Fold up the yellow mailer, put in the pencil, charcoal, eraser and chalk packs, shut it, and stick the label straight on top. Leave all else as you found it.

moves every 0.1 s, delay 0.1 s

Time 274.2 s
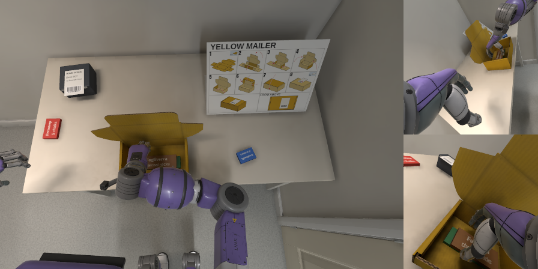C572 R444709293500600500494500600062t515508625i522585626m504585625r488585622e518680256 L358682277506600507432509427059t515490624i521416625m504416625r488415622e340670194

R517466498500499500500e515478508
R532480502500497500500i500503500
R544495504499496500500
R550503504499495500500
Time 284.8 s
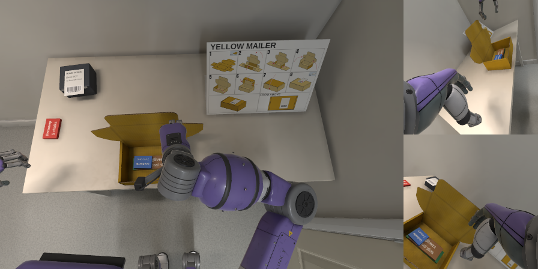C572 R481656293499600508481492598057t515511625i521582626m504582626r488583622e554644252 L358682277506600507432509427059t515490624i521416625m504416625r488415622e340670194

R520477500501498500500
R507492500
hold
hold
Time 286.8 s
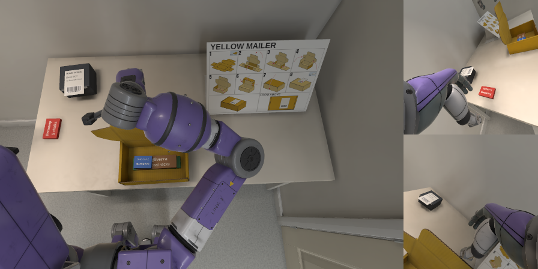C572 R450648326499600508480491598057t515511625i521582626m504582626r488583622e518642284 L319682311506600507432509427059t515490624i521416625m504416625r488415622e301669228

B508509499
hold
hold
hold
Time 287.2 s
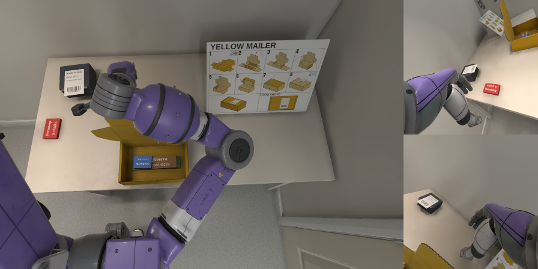C572 R447648329499600509480491598057t515511625i521582626m504582626r488583622e515642285 L316682314506600507432509427059t515490624i521416625m504416625r488415622e298669230

hold
hold
hold
hold
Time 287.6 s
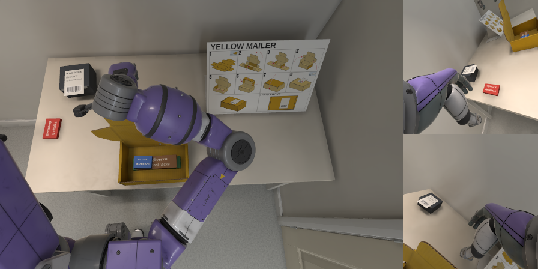C572 R447648328498600509480491598057t515511625i521582626m504582626r488583622e515642285 L316682314506600507432509427059t515490624i521416625m504416625r488415622e298669230

L510508505500507501500t500503500i500497500m500497500r500497500
L520518511499515501500t500509500i500491500m500492500r500492500
L524521513499518502500i500492500m500492500
L525521513499518502500
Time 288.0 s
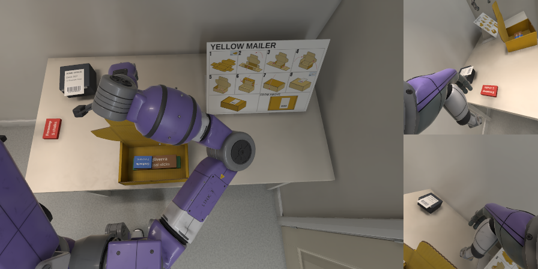C572 R447648328498600509480491598057t515511625i521582626m504582626r488583622e515642285 L322687317505600505422507438070t515496624i521410626m504411625r488410622e300671237

L524520512499518502500
L524521512499518501500r500499500
L524521513500518501500
L525521513499518502500
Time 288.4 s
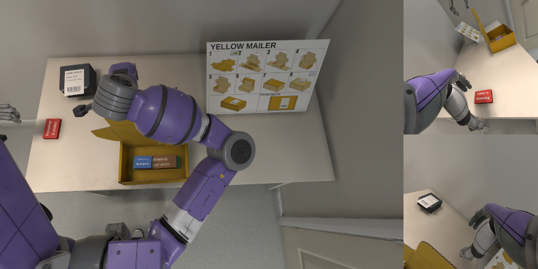C572 R447648328499600509480491598057t515511625i521582626m504582626r488583622e515642285 L332696322504600502408504461077t515499624i521408626m504407625r488407622e306676248

L524520512499518502500
L524521512499518502500
L523521512500517502500
L522519512500516502500
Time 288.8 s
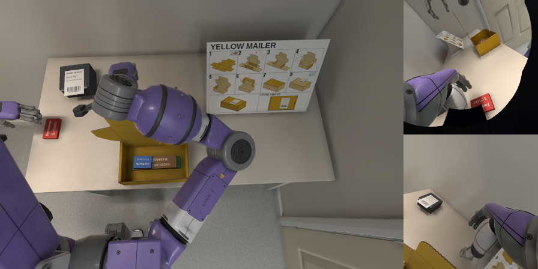C572 R447648328499600509480491598057t515511625i521582626m504582626r488583622e515642285 L343705327501600500401501487077t515499624i521408626m504407625r488407622e314679259

L515512507500511501500
hold
L500500500500500500500
hold
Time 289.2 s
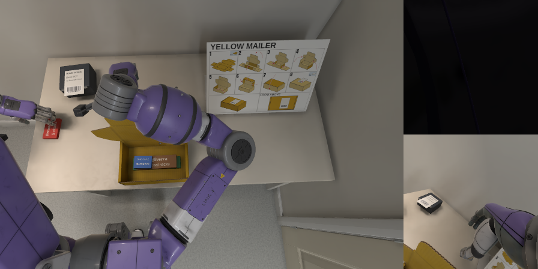C572 R447648328498600509480491598057t515511625i521582626m504582626r488583622e515642285 L348709329500600500400500500077t515499624i521408626m504407625r488407622e318680263

L500503500i500499500m500499500r500499500
L501517499
L501532498
L501534498500501500500
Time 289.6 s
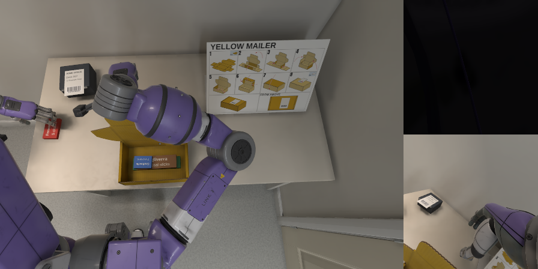C572 R447648328498600509480491598057t515511625i521582626m504582626r488583622e515642285 L348714329500600500400500499078t515499624i521407626m504407625r488406622e318683262

L501528499
L501524500
L500521500
L500512500
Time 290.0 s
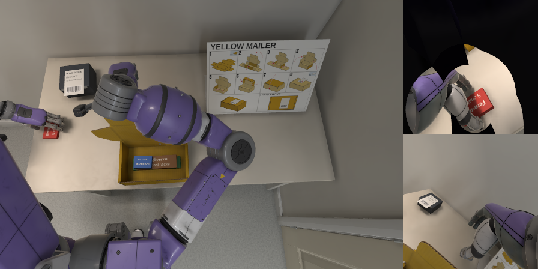C572 R447648328498600509480491598057t515511625i521582626m504582626r488583622e515642285 L348726329500600500400500500078t515500624i521407626m504407625r488406622e320686261

L500504499
hold
Lt500496500i500502500m500503500r500502500
Lt500490500i500508500m500509500r500508500
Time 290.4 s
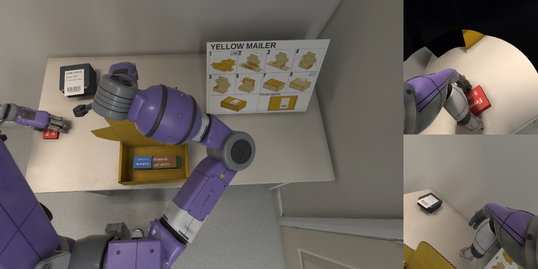C572 R447648328498600509480491598057t515511625i521582626m504582626r488583622e515642285 L348728328500600500400500500078t515499624i521407626m504407625r488406622e320687260

Lt500487500i500511500m500512500r500511500
Lt500487500i500511500m500512500r500512500
Lt500489500i500511500m500512500r500512500
Lt500501500i500500499m501500500r500506500
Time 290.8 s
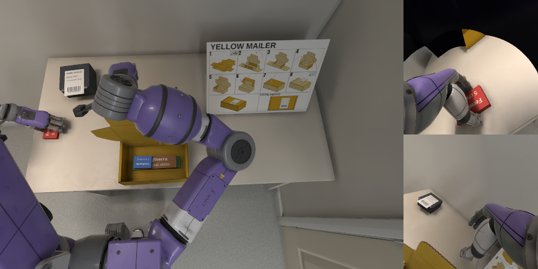C572 R447648328498600509480491598057t515511625i521582626m504582626r488583622e515642285 L348728328500600500400500500053t515487624i521418626m504419625r488419622e320687260

Lt501488499i500505499m500501499r500502500
Lt502473495i500511498m500504498r500503499
Lt502465492i499517498m500509498r500504499
hold
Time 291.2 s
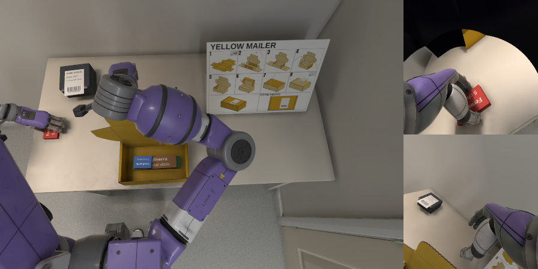C572 R447648328498600509480491598057t515511625i521582626m504582626r488583622e515642285 L348728329500600500400500500051t516485624i521419625m504420625r487421622e320687260

Lt501466491i499521497m501513498
hold
hold
L500483501t501465490
L500467500
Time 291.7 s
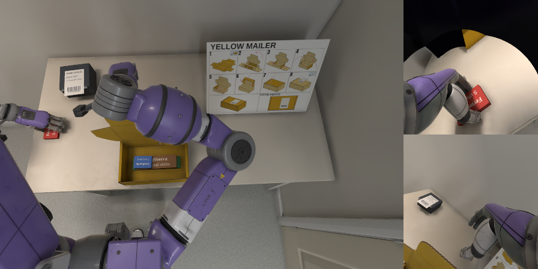C572 R447648328498600509480491598057t515511625i521582626m504582626r488583622e515642285 L348727328500600500400500500050t516485624i520420625m504420625r487421622e320686261

L501461500500498500500
L503466499500496499500
L503472499500490499500
L504481498500485498500
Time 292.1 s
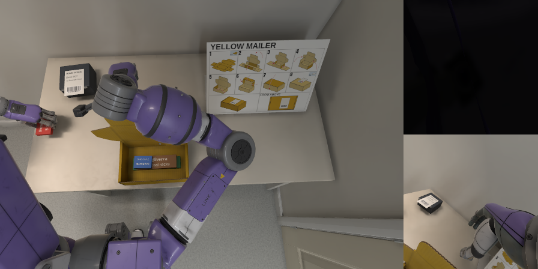C572 R447648328498600509480491598057t515511625i521582626m504582626r488583622e515642285 L349712329501600501400501496050t516485624i520420625m504420625r487421622e317682261

L505485497501483498500
L506487497501483498500t500465490i500521496r501505499
L506489498501483498500
L506490498501482498500
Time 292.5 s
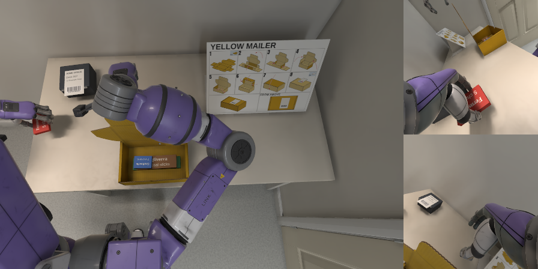C572 R447648328498600509480491598057t515511625i521582626m504582626r488583622e515642285 L351705327503600502404503471050t516485624i521420625m504420625r487421622e314683255

L506490498501482498500
L506490497501483498500
L506490497501483498500
L506490497501483497500
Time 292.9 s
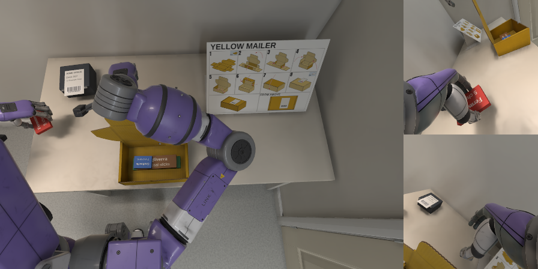C572 R447648328498600509480491598057t515511625i521582626m504582626r488583622e515642285 L354701326504600504415506447050t515485624i521420625m504420625r488421621e311684249

L506490498501483497500
L506491498501484498500
L504494498500490499500
hold
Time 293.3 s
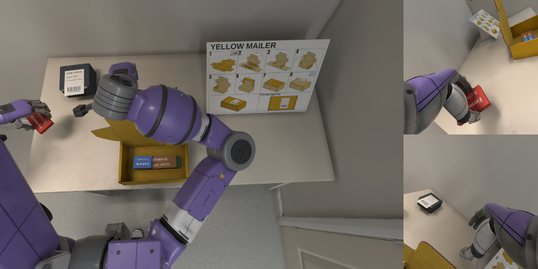C572 R447648328498600509480491598057t515511625i521582626m504582626r488583622e515642285 L356697326506600507431509428050t515485624i521420625m504420625r488421621e310684246

hold
L500500501500500500500
hold
L500500500
B497497500
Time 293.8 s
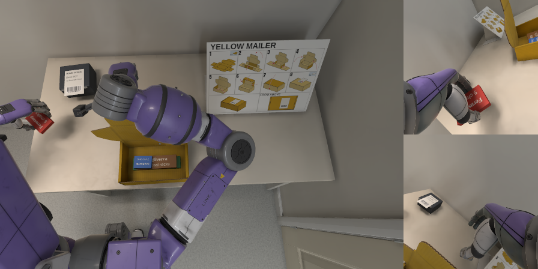C572 R447648328498600509480491598057t515511625i521582626m504582626r488583622e515642285 L357697326506600506432509427050t515485624i521420625m504420625r488421621e310684246

B492491501
B485484502
B480479502
B475474502
